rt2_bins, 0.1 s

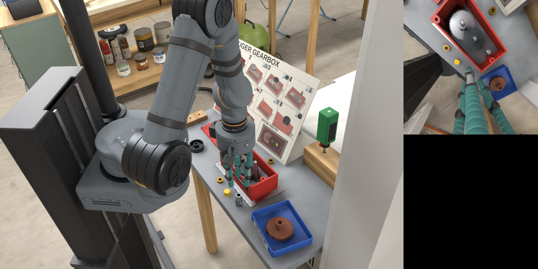R 290 128 966, 0 0 -100, 79 61 0, 34. Base. Camera 392 -555 1722, -21 74 -64, 98 17 -11

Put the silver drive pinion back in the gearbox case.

0 128 127 120 128 128 128 186 128 128 128
